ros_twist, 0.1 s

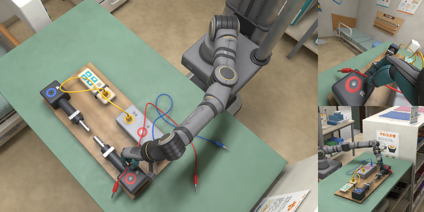R 689 115 99, 42 11 -90, 25 -97 -1, 0, tips 13 32 105, 14 46 106, 5 37 62. Base. Camera 739 295 996, -29 -27 -92, -70 71 1

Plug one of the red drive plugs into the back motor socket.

twist: {linear: {x: 0.000, y: 0.000, z: 0.000}, angular: {x: 0.00, y: 0.00, z: 0.00}}
gripper: {position: 0.000}
thumb: {thumb_x: 0.000, thumb_y: 0.018, thumb_z: 0.001}
index: {index_x: 0.003, index_y: -0.011, index_z: 0.003}
middle: {middle_x: 0.000, middle_y: 0.000, middle_z: 0.000}
cmd_vel: {linear: {x: 0.000, y: 0.000}, angular: {z: 0.00}}
